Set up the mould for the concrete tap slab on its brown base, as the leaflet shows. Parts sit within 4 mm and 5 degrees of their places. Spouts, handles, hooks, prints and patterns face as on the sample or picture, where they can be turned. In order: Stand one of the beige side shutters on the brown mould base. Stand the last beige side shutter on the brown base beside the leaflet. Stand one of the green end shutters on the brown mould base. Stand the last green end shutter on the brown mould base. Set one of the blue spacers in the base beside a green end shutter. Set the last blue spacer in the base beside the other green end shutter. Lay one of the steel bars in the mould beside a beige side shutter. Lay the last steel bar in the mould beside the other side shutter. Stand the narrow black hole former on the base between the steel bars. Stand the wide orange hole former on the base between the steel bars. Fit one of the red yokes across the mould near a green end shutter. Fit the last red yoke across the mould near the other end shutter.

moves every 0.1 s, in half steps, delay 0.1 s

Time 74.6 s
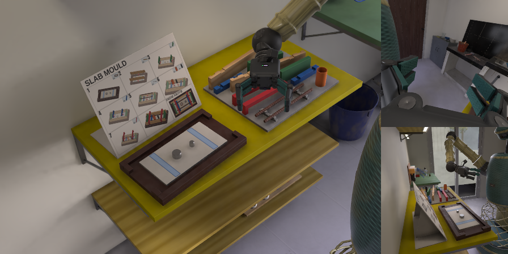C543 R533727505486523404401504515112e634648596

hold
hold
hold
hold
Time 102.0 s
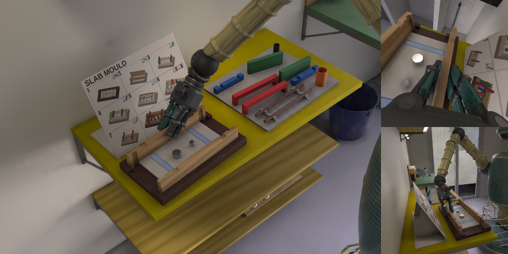C543 R462773540447570452433500574024e580650561

hold
R501486498
R501468498
R501446498
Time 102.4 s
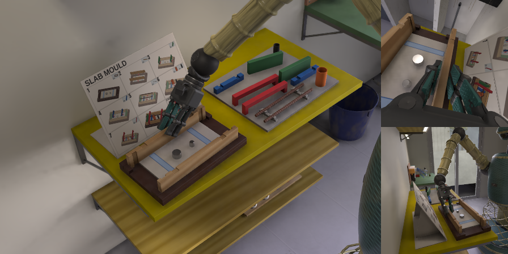C543 R462770540447570452433500574024e581648560

R502434501
R511438512
R524452524501502498500
R544468547501506498500
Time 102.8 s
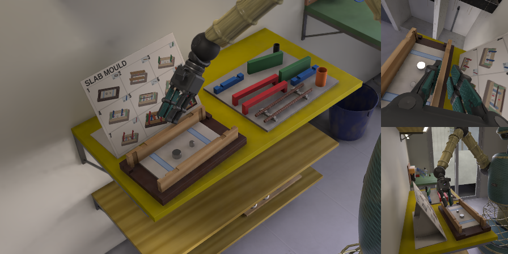C543 R465757543447571453433500575024e587640555

R561478564500508500500
R569486573500508500500
R569492576500508500503
R569496573501508498500
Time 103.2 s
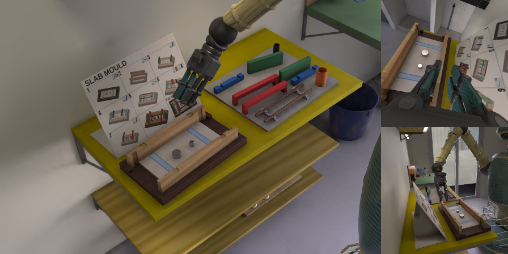C543 R479754558444571457438499579024e601635562

R570498574501508498500
R570500574501508498500
R570502574500508497500
R569502576500508497500
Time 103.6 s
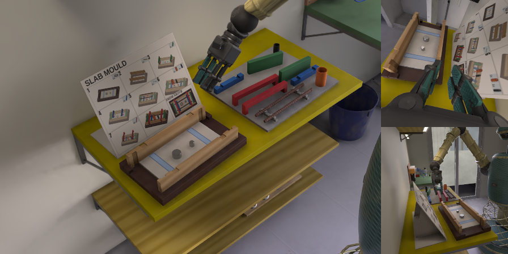C543 R495753575442571461443499582027e614633569

R569504576501508498500
R569504576501508498500
R570504574501508498500e544496514
R570506574501508498500
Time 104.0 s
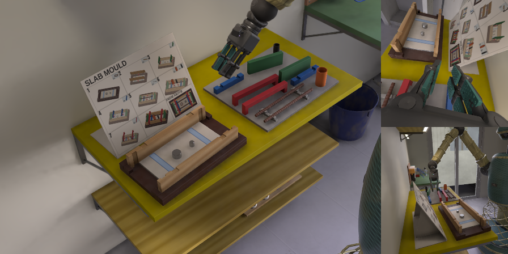C543 R511754592440572465449499586027e626632574

R569506573501508498500
R569510576501508498500
R569510576501508498500
R569512573500508497500
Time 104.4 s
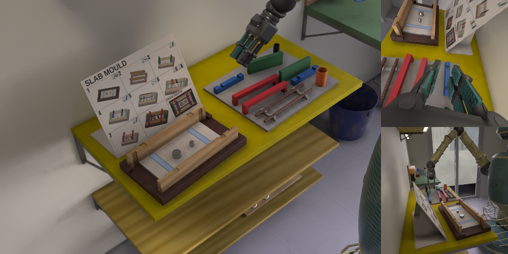C543 R526756609438572469454499589027e637633579

R567514572500510497500
R561518567501508498500
R554520557501506498500
R541522544501506498500
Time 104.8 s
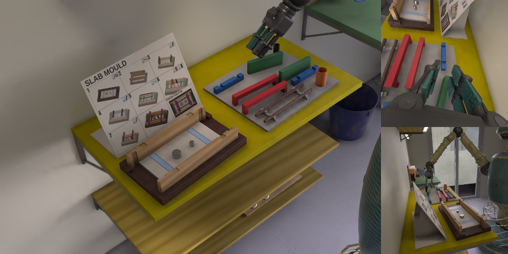C543 R540760624437573472460500591027e645636584

R528522532
R515520519501502498500
R508516507
R503506500
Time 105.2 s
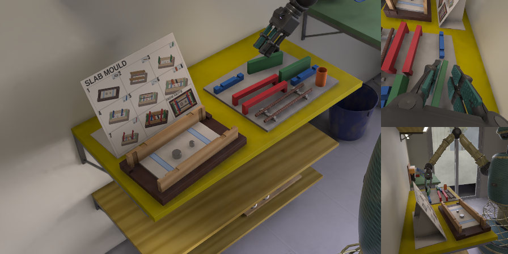C543 R544764629437573474461499592027e646639587

hold
hold
R498500499
hold
hold
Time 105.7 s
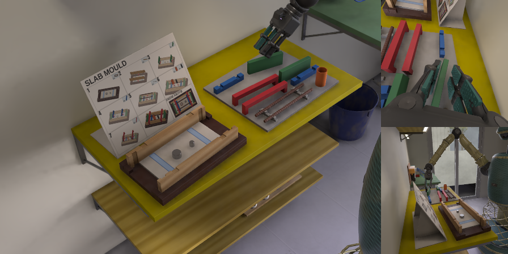C543 R544764629437573474461499592027e646639587

hold
R498498499
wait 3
R498512499
R498526499
R497536500
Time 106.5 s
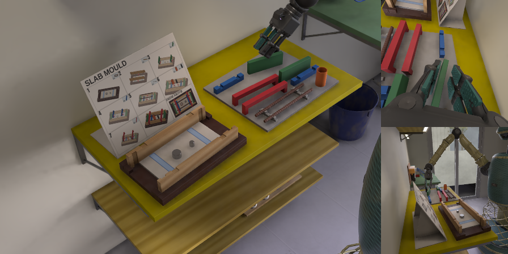C543 R544766629437573474461499592027e646640589

R500538500
R501534498
R501526498500502500473
R498516499
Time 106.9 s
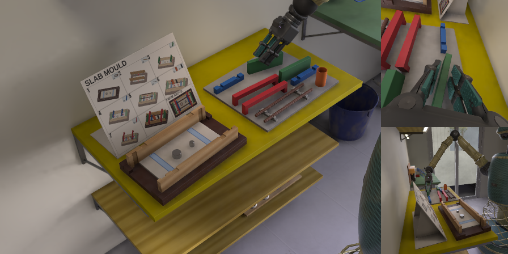C543 R544774629437573474461499592027e645644593

R498506499500500500500
hold
hold
hold
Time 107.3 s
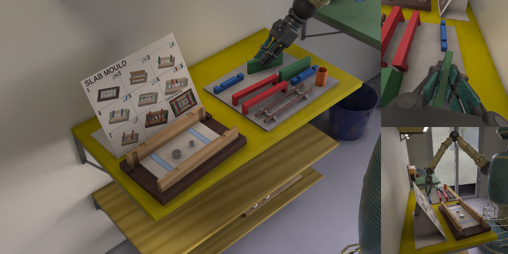C543 R544775629437573474462499592014e645645594

hold
R500484500
R497466497
R492442488500504500500
R485428474500510500500
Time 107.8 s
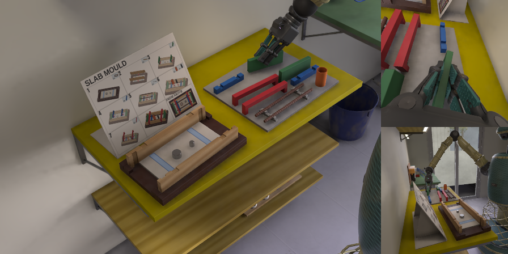C543 R544771629437573475462500593014e646641589

R473426455501518498500
R462434437501526498500
R451448425501532498500
R449464418500536500500
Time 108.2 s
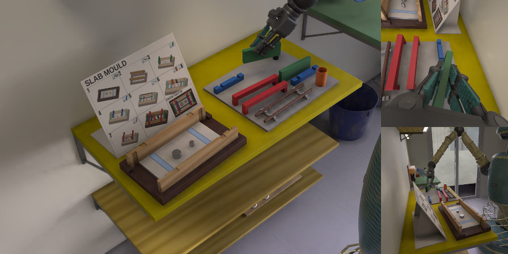C543 R537756618434574486478499598014e645628574

R449478416500536500500
R450486417500536500500
R450492417498536499500
R449498416498536499500
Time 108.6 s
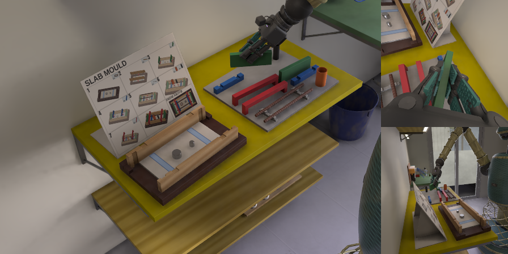C543 R526751599433574505506499600014e644623566

R449502416500536500500e508536558
R452502418500536500500e487536552
R452502418500536500500e447518515
R449502416498536499500e417498473
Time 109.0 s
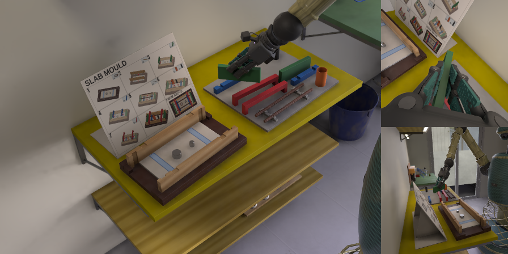C543 R515752581438575524534499594014e638628573

R447504414498538499500e401488443
R450506417498536499500e396486425
R455504424500532500500e405486420
R460502431500530500500
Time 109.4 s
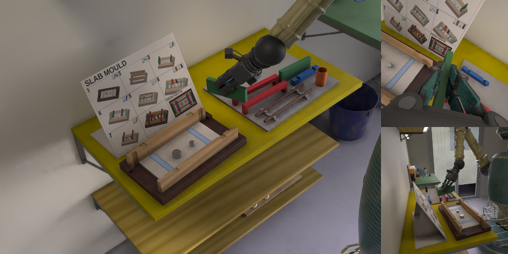C543 R504753563448576540559498581014e617625558

R468504443500524500500
R474502456500518500500
R482500471497512500500
R490498484499508502500
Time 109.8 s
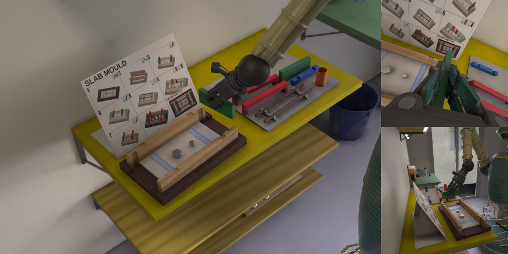C543 R498754551455575548572498569014e605625547

R495500493
hold
hold
hold
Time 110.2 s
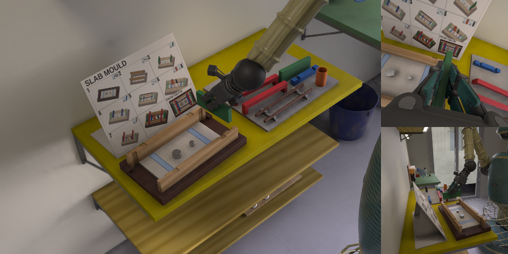C543 R497754549456575549574499568014e604625546

hold
hold
R502500501
hold
hold
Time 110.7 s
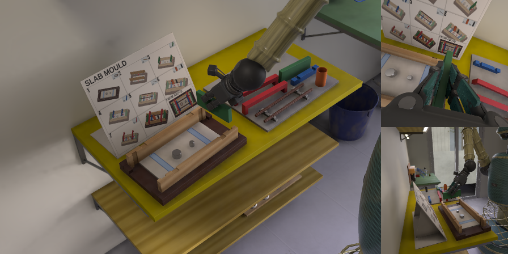C543 R497754550456575549574499568014e604625546

hold
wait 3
R503516500
R504532498500500497500
R501530498
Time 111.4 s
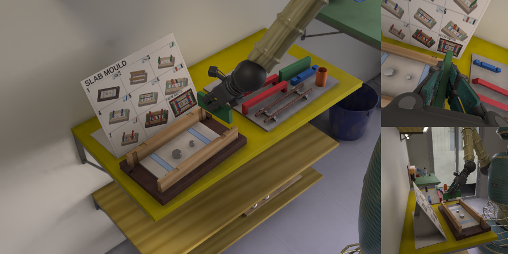C543 R497758550457576549574498568014e602626546

R500516500500500500500
R501506498
R501504498
R498504499
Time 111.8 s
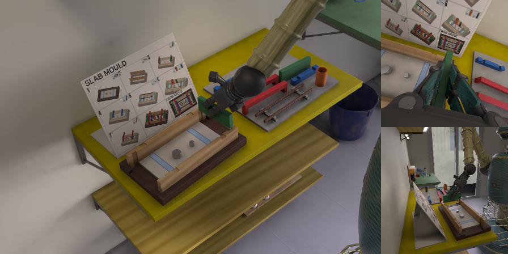C543 R498760550457576549574498568014e600627547

R498504499
R498504499
R496504499
hold
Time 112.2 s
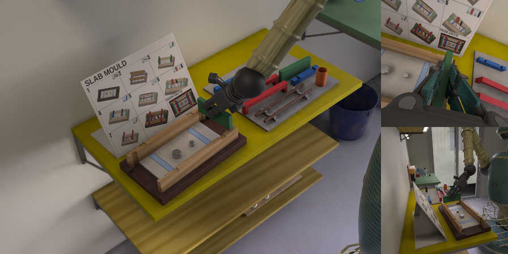C543 R497761550457576549574498568014e599628547

R497502503
R499504502
R502504501
R502504501
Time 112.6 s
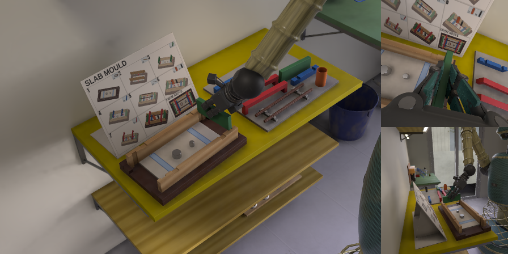C543 R497762550457576549574498568014e599629547

R502504501
R503510500502500501500
R503516497503500503500e486504488
R501520496503500503500e481506486
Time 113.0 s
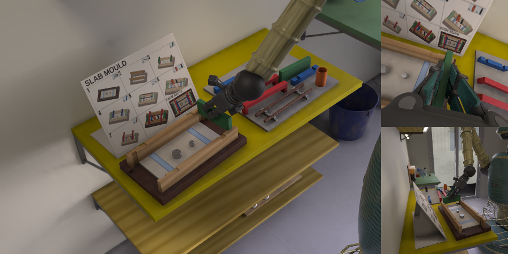C543 R497765550456575550574499568014e597629546

R500522497504500501500
R501524498
R501526498502500501500
R501524498
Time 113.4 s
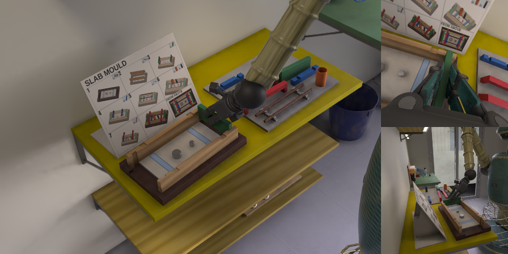C543 R497770550455573551574498568014e592632545

R500522500
R500516500
R500510500
hold
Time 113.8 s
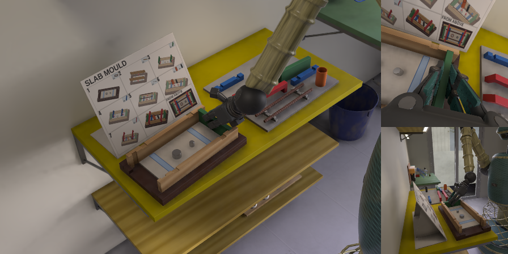C543 R497774550455573551574498568014e589634546

hold
R501500498500500500510
hold
hold
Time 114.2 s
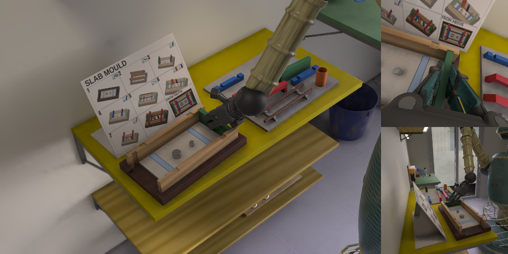C543 R497774549454572552574498568025e589634546

hold
hold
R500500500
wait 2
R500486500
R500468500
